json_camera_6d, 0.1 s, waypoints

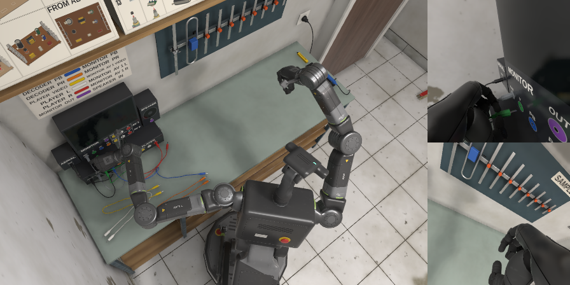R 285 -228 1338, -6 44 89, -36 -84 39, 8, tips 18 31 106, 18 64 108, 7 43 74, -10 40 66, -22 39 60. L -556 86 1559, -52 11 84, 77 -36 53, 1, tips 17 -35 107, 19 -56 108, 6 -45 62, -10 -43 56, -22 -42 51. Base. Camera 1604, 6 -44 -89
{"right": {"position": [0.285, -0.228, 1.338], "rotation": [-0.930, 0.300, -0.213, -0.363, -0.844, 0.394], "gripper": 0.008, "thumb": [0.018, 0.031, 0.106], "index": [0.018, 0.064, 0.108], "middle": [0.007, 0.043, 0.074], "ring": [-0.010, 0.040, 0.066], "little": [-0.022, 0.039, 0.060]}, "left": {"position": [-0.556, 0.086, 1.559], "rotation": [-0.367, -0.924, -0.104, 0.769, -0.364, 0.526], "gripper": 0.001, "thumb": [0.017, -0.035, 0.107], "index": [0.019, -0.056, 0.108], "middle": [0.006, -0.045, 0.062], "ring": [-0.010, -0.043, 0.056], "little": [-0.022, -0.042, 0.051]}, "base": [0.000, 0.000, 0.000]}

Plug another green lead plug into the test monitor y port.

{"right": {"position": [0.285, -0.229, 1.338], "rotation": [-0.935, 0.288, -0.206, -0.349, -0.847, 0.400], "gripper": 0.008, "thumb": [0.018, 0.031, 0.106], "index": [0.018, 0.064, 0.108], "middle": [0.007, 0.043, 0.073], "ring": [-0.010, 0.040, 0.066], "little": [-0.021, 0.039, 0.060]}, "left": {"position": [-0.560, 0.080, 1.561], "rotation": [-0.420, -0.896, -0.145, 0.718, -0.425, 0.551], "gripper": 0.000, "thumb": [0.018, -0.039, 0.104], "index": [0.020, -0.051, 0.105], "middle": [0.006, -0.045, 0.063], "ring": [-0.010, -0.043, 0.056], "little": [-0.022, -0.042, 0.051]}, "base": [0.000, 0.000, -0.001]}
